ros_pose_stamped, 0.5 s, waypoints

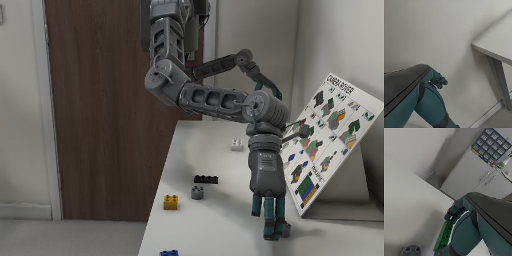R 384 -848 52, -1 0 -100, 10 -100 0, 60, tips 15 7 125, 24 82 126, 6 82 126, -10 42 60. L 360 232 41, 1 0 -100, -100 0 -1, 96, tips 15 12 123, 21 -106 124, 4 -106 125, -13 -107 122. Base. Camera 359 -1556 449, -17 94 -29, 98 18 1
right_pose: {position: {x: 0.3840, y: -0.8478, z: 0.0517}, orientation: {x: -0.999, y: -0.048, z: 0.006, w: 0.001}}
right_gripper: {position: 0.0601}
right_thumb: {thumb_x: 0.0151, thumb_y: 0.0067, thumb_z: 0.1245}
right_index: {index_x: 0.0235, index_y: 0.0817, index_z: 0.1256}
right_middle: {middle_x: 0.0064, middle_y: 0.0819, middle_z: 0.1255}
right_ring: {ring_x: -0.0097, ring_y: 0.0416, ring_z: 0.0598}
left_pose: {position: {x: 0.3605, y: 0.2318, z: 0.0409}, orientation: {x: -0.708, y: 0.706, z: -0.001, w: 0.003}}
left_gripper: {position: 0.0960}
left_thumb: {thumb_x: 0.0150, thumb_y: 0.0120, thumb_z: 0.1231}
left_index: {index_x: 0.0211, index_y: -0.1057, index_z: 0.1242}
left_middle: {middle_x: 0.0040, middle_y: -0.1062, middle_z: 0.1253}
left_ring: {ring_x: -0.0126, ring_y: -0.1069, ring_z: 0.1215}
base: {forward: 0.0000, left: 0.0000, turn_left: 0.000}

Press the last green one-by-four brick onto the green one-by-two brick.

right_pose: {position: {x: 0.3727, y: -0.8069, z: 0.0548}, orientation: {x: -0.968, y: 0.250, z: 0.007, w: -0.002}}
right_gripper: {position: 0.0453}
right_thumb: {thumb_x: 0.0146, thumb_y: 0.0127, thumb_z: 0.1245}
right_index: {index_x: 0.0231, index_y: 0.0786, index_z: 0.1256}
right_middle: {middle_x: 0.0065, middle_y: 0.0789, middle_z: 0.1255}
right_ring: {ring_x: -0.0097, ring_y: 0.0411, ring_z: 0.0601}
left_pose: {position: {x: 0.3605, y: 0.2317, z: 0.0409}, orientation: {x: -0.708, y: 0.706, z: -0.001, w: 0.003}}
base: {forward: 0.0001, left: 0.0000, turn_left: 0.000}
